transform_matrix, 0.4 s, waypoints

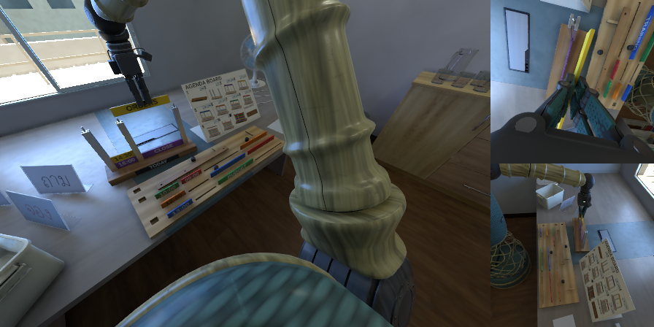R 824 -100 297, 0 0 -100, -100 -3 0, 5. Camera 116 -49 546, 58 -43 -69, -59 -81 0
matrix: 0.028 -1.000 -0.001 0.824 -1.000 -0.028 -0.001 -0.100 0.001 0.002 -1.000 0.297; gripper: 0.005

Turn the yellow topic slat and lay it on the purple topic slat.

matrix: 0.019 -1.000 -0.001 0.853 -1.000 -0.019 -0.001 -0.109 0.001 0.001 -1.000 0.280; gripper: 0.000
